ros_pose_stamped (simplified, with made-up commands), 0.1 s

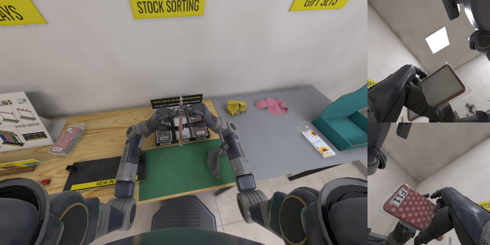R 415 3 280, 0 100 0, 0 0 100, 71, tips 15 -12 123, 15 105 124, 6 43 74, -10 40 66, -21 39 60. L 396 12 279, 0 -100 0, 0 0 -100, 59, tips 14 4 124, 15 -96 125, 6 -45 63, -10 -43 56, -22 -42 51. Base. Head 0 53. Camera 107 0 655, 60 0 -80, 0 -100 0
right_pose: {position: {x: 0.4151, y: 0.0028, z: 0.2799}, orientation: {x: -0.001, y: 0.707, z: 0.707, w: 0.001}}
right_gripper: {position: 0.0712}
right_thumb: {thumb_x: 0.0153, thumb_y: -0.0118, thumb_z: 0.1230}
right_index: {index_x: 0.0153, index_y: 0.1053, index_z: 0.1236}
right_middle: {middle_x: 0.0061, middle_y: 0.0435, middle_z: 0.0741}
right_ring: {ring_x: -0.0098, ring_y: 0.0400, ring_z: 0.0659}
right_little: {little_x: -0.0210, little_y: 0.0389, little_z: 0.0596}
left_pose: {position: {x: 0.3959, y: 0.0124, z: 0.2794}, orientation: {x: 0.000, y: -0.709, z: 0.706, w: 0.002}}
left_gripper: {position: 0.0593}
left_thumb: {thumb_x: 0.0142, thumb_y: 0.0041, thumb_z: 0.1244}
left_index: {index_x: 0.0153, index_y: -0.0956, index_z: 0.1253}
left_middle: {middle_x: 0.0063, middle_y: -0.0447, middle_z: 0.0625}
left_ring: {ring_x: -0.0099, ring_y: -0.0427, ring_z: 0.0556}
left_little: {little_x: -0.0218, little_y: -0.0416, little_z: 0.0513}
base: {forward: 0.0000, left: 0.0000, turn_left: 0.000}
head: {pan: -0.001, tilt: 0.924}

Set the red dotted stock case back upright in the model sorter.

right_pose: {position: {x: 0.4153, y: 0.0058, z: 0.2804}, orientation: {x: -0.001, y: 0.707, z: 0.707, w: 0.001}}
right_thumb: {thumb_x: 0.0153, thumb_y: -0.0113, thumb_z: 0.1231}
right_index: {index_x: 0.0153, index_y: 0.1048, index_z: 0.1237}
right_middle: {middle_x: 0.0061, middle_y: 0.0440, middle_z: 0.0734}
right_ring: {ring_x: -0.0099, ring_y: 0.0400, ring_z: 0.0659}
right_little: {little_x: -0.0207, little_y: 0.0388, little_z: 0.0597}
left_pose: {position: {x: 0.3958, y: 0.0123, z: 0.2792}, orientation: {x: 0.000, y: -0.709, z: 0.706, w: 0.002}}
left_gripper: {position: 0.0440}
left_thumb: {thumb_x: 0.0149, thumb_y: -0.0052, thumb_z: 0.1253}
left_index: {index_x: 0.0151, index_y: -0.0874, index_z: 0.1266}
left_ring: {ring_x: -0.0100, ring_y: -0.0430, ring_z: 0.0552}
left_little: {little_x: -0.0211, little_y: -0.0407, little_z: 0.0520}
base: {forward: 0.0000, left: 0.0001, turn_left: 0.000}
head: {pan: 0.002, tilt: 0.924}
